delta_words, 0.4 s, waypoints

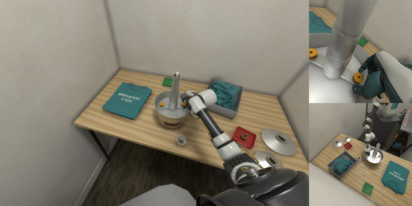R 183 605 579, -22 97 13, -2 -14 99, 18, tips 14 24 124, 15 70 125, 6 43 65, -10 41 58, -22 40 52. Base. Head -23 46. Camera 751, 0 72 70, 100 0 0

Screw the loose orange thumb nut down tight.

R up 1 away 1 tipaway 2 ccw 39 tipright 4 close 4t501504500i499496500m500500509r500499508l501499507 B500500500 E500500
